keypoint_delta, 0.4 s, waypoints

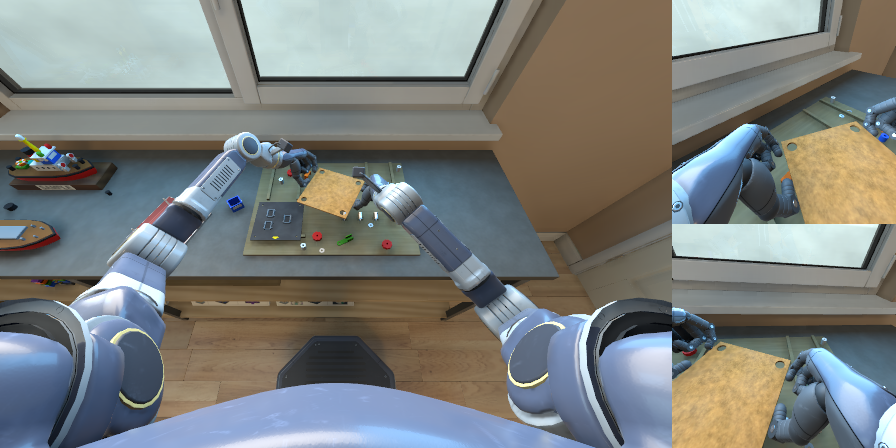R 68 552 449, -48 85 22, 41 -1 91, 21, tips 16 22 107, 17 71 108, 6 44 74, -10 40 66, -22 39 60. L -76 552 525, 49 85 -19, -36 0 -93, 20, tips 16 -23 107, 17 -72 108, 6 -43 74, -10 -40 66, -21 -39 60. Base. Head 0 57. Camera 630, 0 84 54, 100 0 0

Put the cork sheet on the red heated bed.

R496500500502499504498499496t505500501i500500499m500500500r500500500l500500500 L503500497498500496501500505t504502501i499500501m500500501r500500500l501500500 B499512500 E502499
